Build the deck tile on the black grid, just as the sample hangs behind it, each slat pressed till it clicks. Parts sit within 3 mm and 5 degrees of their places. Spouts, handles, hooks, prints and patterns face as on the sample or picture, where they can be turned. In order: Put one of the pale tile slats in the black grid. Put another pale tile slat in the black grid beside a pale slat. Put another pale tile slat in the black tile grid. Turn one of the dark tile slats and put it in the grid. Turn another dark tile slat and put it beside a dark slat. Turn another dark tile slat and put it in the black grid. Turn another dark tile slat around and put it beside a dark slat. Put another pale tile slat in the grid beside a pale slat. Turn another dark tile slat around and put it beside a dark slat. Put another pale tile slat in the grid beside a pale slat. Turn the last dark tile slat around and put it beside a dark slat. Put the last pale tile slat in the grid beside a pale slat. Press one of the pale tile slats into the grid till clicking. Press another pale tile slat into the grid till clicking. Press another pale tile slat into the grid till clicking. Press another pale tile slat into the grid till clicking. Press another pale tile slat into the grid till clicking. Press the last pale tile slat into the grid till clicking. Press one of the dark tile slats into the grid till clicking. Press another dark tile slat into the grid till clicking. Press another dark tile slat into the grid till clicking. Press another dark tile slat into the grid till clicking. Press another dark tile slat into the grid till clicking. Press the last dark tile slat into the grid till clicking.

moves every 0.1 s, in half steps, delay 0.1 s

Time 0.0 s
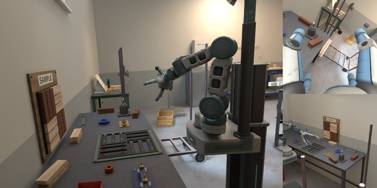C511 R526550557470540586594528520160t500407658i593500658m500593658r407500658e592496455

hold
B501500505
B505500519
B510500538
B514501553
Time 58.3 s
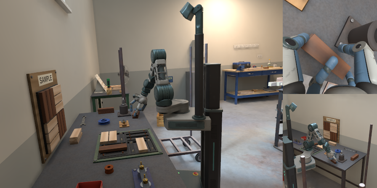C511 R483612621455589504509500600140t500420656i541500658m500579656r513500636e530499577

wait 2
R498484494
R491466484
R482448463500496500500
R473438444500490500500
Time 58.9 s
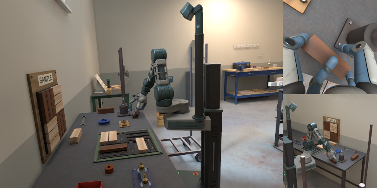C511 R483608619455589505509500600140t500420656i541500658m500579656r513500636e531498573

R467436431498482501500
R462440422498474501500
R461452415500468500500
R462464409500464500500
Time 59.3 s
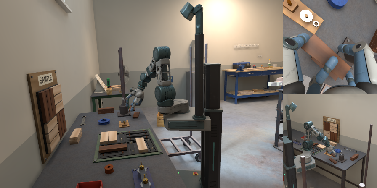C511 R476595606454589499497500600140t500420656i541500658m500579656r513500636e535496558

R462478406500462500500
R462488404498462501500
R465496401497462500500
R466498400500462500500
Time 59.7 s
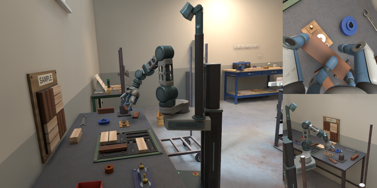C511 R468590585457589487471499596140t500420656i541500658m500579656r513500636e539495552

R469500400500462500500
R474500399498462501500
R476500399498462501500
R476498399498462501500
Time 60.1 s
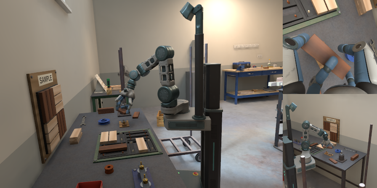C511 R461590563462589476445500584140t500420656i541500658m500579656r513500636e538495551

R480500396500462500500
R482500397500464500500
R485498397498464501500e478512487
R488498397498462501500
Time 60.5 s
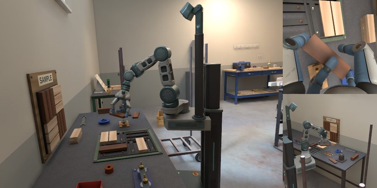C511 R457590541471590467425500566140t500420656i541500658m500579656r513500636e535496550

R492500396498462501500
R492500396498464501500
R495500396498464501500
R498500393498462501500
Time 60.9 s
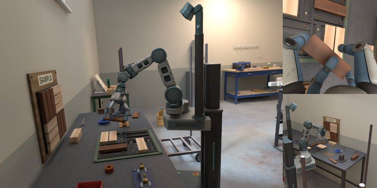C511 R454590519481589460410500543140t500420656i541500658m500579656r513500636e529499547

R499504395500462500500
R504510397500464500500
R506518397498464501500
R508526398498464501500
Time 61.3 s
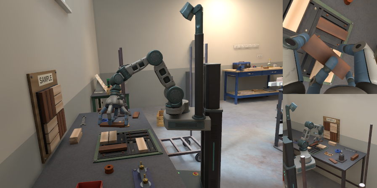C511 R455591496493590456401500516140t500420656i541500658m500579656r513500636e520502541

R509534400498464501500
R512540400498468501500
R514544406498478501500
R515544416497486500500e478542453
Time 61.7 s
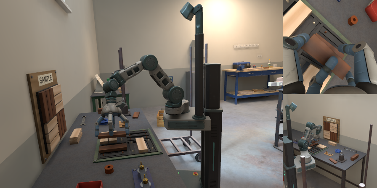C511 R457598474504590456400500490140t500420656i541500658m500579656r513500636e510510532

R511536436
R508524457
R503510479
hold
